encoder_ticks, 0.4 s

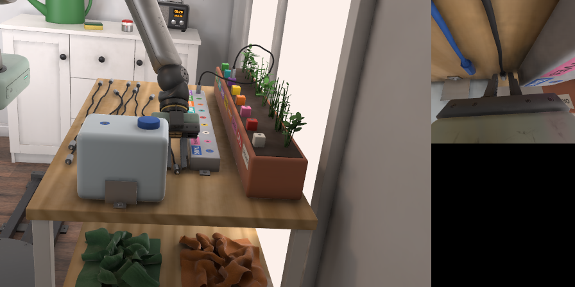R joints 7 56 -11 96 -71 35 -45, 580 -296 17, 7 -70 -71, 100 10 1, 23. Torso joints 515. Base. Camera 540 -1276 470, 12 92 -37, 99 -9 10
2124,2684,1921,3138,1237,2449,1540,23,515,0,0,2048

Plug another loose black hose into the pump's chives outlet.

2123,2685,1920,3138,1236,2448,1542,0,515,0,0,2048
